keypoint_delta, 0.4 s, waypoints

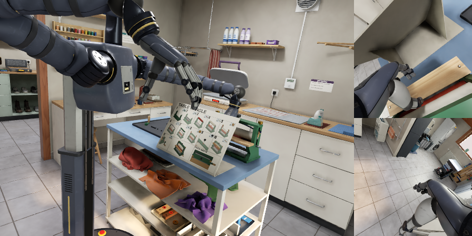R -10 83 493, 0 100 0, 99 0 -17, 96, tips 15 -12 123, 21 106 124, 4 106 125, -13 107 122, -28 104 102. L 324 348 1223, 29 91 30, 67 -42 61, 57, tips 15 -11 124, 23 -83 125, 7 -83 125, -10 -41 65, -22 -40 59. Base. Camera 499, 2 24 97, 100 -10 0

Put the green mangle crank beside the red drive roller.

R500500500t500500500 L491396494497504495503498499t500500500i500500500m500500500r500501501l500500500 B500500499
